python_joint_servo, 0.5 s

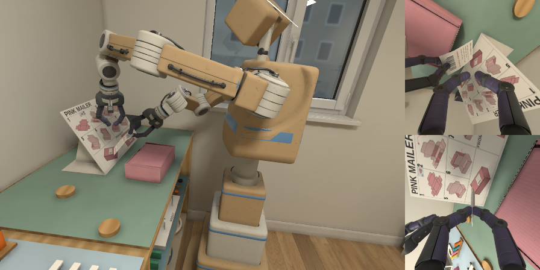R joints 53 -8 -59 87 -45 -89 -91, 500 52 189, 76 11 -64, -60 -26 -76, 0, tips 0 -7 145, 0 4 146. L joints 106 10 -102 55 -68 22 -6, 555 107 245, 21 -32 -92, 84 54 0, 7, tips 0 12 146, 0 -12 146. Torso joints 558. Base. Camera 114 813 530, 11 -92 -37, -99 -15 8
right.servo_j([0.923, -0.143, -1.027, 1.510, -0.781, -1.552, -1.591])
right.gripper.move(0.000)
right.move_thumb(0.000, -0.007, 0.145)
right.move_index(0.000, 0.004, 0.146)
left.servo_j([1.853, 0.173, -1.783, 0.959, -1.184, 0.378, -0.103])
left.gripper.move(0.007)
left.move_thumb(0.000, 0.012, 0.146)
left.move_index(0.000, -0.012, 0.146)
torso.move(0.558)
base.move(0.000, 0.000, 0.000)

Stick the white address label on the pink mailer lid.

right.servo_j([0.921, -0.141, -1.025, 1.515, -0.782, -1.554, -1.591])
right.move_thumb(0.000, 0.006, 0.138)
right.move_index(0.000, -0.017, 0.134)
left.servo_j([1.852, 0.178, -1.780, 0.966, -1.185, 0.375, -0.100])
left.move_thumb(0.000, 0.012, 0.147)
left.move_index(0.000, -0.012, 0.147)
base.move(-0.001, 0.004, -0.008)
